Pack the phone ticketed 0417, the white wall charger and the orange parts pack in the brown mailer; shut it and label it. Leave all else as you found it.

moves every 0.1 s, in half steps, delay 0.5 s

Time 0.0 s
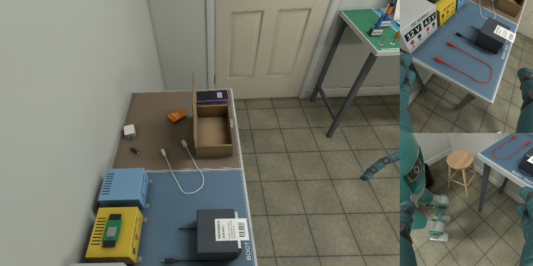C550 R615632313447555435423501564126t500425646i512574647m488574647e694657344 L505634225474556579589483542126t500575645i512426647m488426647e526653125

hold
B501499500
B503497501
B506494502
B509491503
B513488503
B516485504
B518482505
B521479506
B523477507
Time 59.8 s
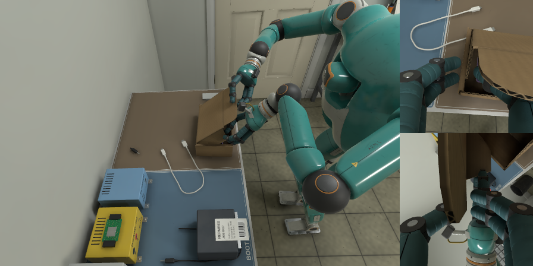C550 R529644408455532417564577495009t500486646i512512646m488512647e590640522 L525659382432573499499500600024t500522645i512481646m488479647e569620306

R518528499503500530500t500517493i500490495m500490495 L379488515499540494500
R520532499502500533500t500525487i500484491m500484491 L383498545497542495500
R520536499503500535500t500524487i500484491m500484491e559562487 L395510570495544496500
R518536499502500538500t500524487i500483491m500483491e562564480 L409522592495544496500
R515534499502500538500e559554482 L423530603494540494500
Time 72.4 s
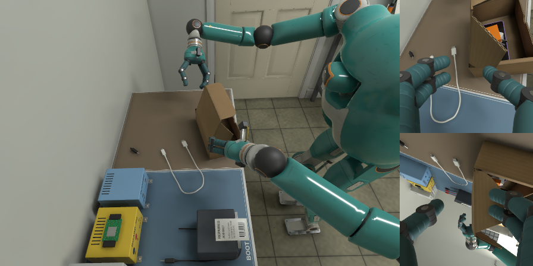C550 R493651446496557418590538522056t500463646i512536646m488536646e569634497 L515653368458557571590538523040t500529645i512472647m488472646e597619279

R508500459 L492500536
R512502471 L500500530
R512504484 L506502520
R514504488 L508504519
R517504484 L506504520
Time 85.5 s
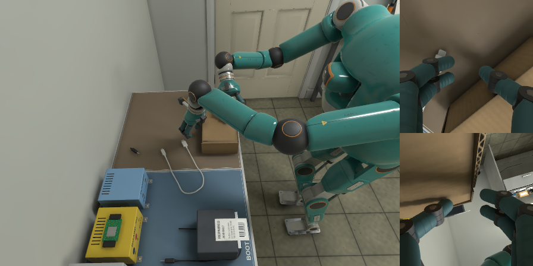C550 R529669412511556418597477497034t500474645i512525647m488525647e586659495 L490678405482597518573500569030t500525645i512477647m488477647e556620345

R498488501 L490490499
R498472505500500500500t500502500i500495500m500495500 L480474497
R496454518503494505500t500513499i500487500m500488500 L481450485
R492450527507486510500t500514499m500488500 L491436466503496501500t500498500i500502500m500502500
R486466521512472518500t500514499i500494499m500494499 L512446437512482501500t500497499i500503499m500503499
R481490510516460525500t500506500i500496500m500495500 L531470415519470501500t500499500i500502500m500502500
R480498504520454528500t500501500i500498500m500499500 L544482397526458502500t500496499i500504499m500504499
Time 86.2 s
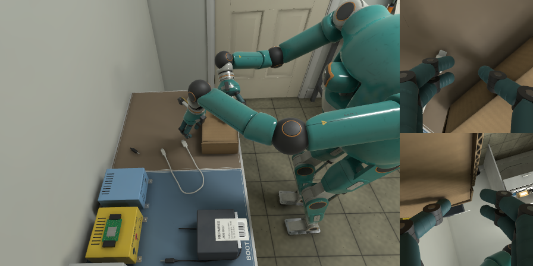C550 R529667412511556418597476497039t500469647i512525647m488525647e585658496 L488677405483597518572500569029t500524645i512477647m488477647e556618347

R480496501522450532500t500503498i500494499m500495499 L549480392533448503500t500501501i500500501m500500501
R483498502522448533500t500502499i500498499m500499499 L551478393538442502500t500500501i500499500m500499500
R485498501522450533500t500507498i500496498m500495498 L548476399539440501500e591522374
R486498503522450533500t500509497i500495498m500494498e466446480 L544478404539440501500i500499500m500499500e598516391
R487500505523450535500t500509497i500494498m500494498e472444486 L544482408538438502500e602506402
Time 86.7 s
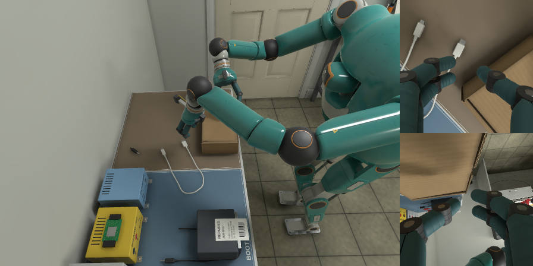C550 R526659417520566428598491519011t500485646i512513647m488514647e574645495 L491664390478594525560493579025t500522645i512479646m488479646e561617321

R488498507523450535500t500496502i500503502m500503502e476440493 L543484411538438502500
R490498507522448533500m500505502e479446495 L544486413540438503500
R491500509522448533500t500493503i500506502 L546492412540438503500
R494500510522450533500 L548498413539438501500
R496496509520452533500 L548500415538440502500
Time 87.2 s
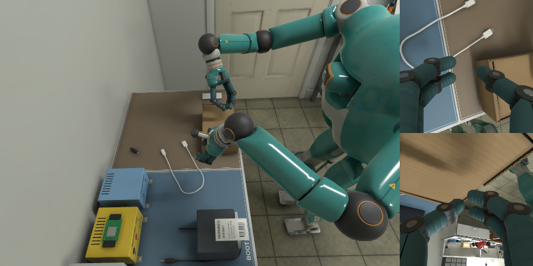C550 R522659419524586455577511562000t500492643i512508645m488508645e564630488 L503658362457581539512462592025t500522646i512479646m488479646e586621287

R496500509518456529500 L548508424533446503500e597474468
R496500509519460526500 L550516428531450504500e592492480
R499500510518462525500 L552524429530454502500e598528488
R499502512518460525500 L556532427530456500500e605566500
R498500513517458527500 L561540424526458502500e611574513
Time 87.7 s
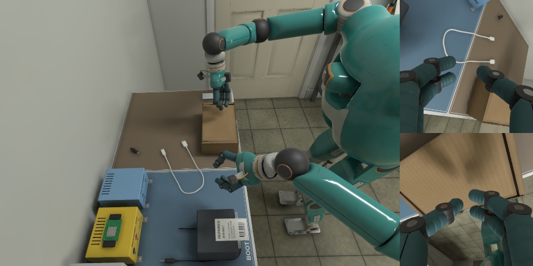C550 R519659422508598484535512593007t500487645i512512647m488512646e560620487 L515654338433566534466432565026t500522646i512479647m488479646e616616270

R499498514519454531500 L566548424522464502500
R501502518522452532500 L559550436514476501500
R500502521522452532500 L541538458506488499500
R497500520516460525500 L521522480502494499500
R496502522511474517500 L506508494
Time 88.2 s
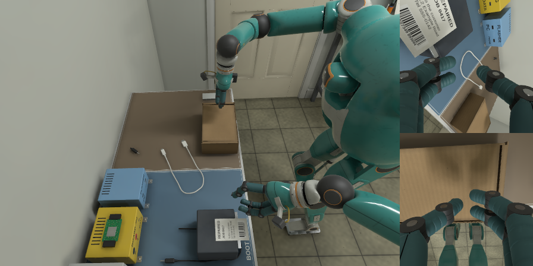C550 R518659425486599500495499600008t500487645i512512647m488512646e560617490 L529659318420556519448418523026t500522646i512479647m488479646e643624269

R498502517507486508500 L502502499
hold
hold
L498502501t500499500i500501500
L488506502500502500500t500498500m500501500
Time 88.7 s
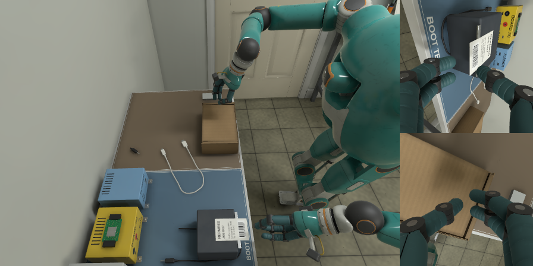C550 R516659430458591506459476588008t500487645i512512647m488512647e563614499 L541669306417554511446416506026t500522646i512479647m488479647e659631272

L477512503500504500500t500494498i500504499m500504499
L468514504500506500500t500499500i500501500m500501500
L463516504t500496499i500503499m500503499e460500494
L466510505500502500500t500500501i500500501m500500501e463500495
L472504504500502500500t500496499i500503499m500503499e468504499
